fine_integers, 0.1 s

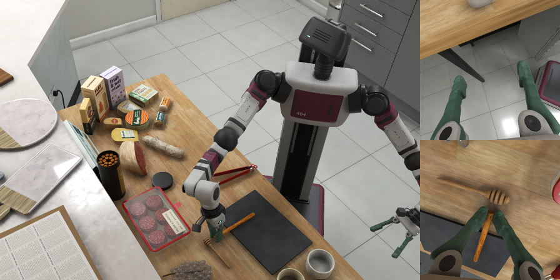R 614 -289 814, 12 18 -98, -66 -72 -21, 11. L 503 296 799, 44 -62 -65, -80 -60 3, 100. Camera 1454 -168 2131, -70 -13 -71, -20 98 2
61354,-28853,81352,-27333,10539,-700,1138,50313,29640,79895,22767,-11273,10282,10000

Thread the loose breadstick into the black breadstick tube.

61401,-28943,82235,-27333,10538,-705,892,50313,29640,79893,22765,-11278,10288,10000
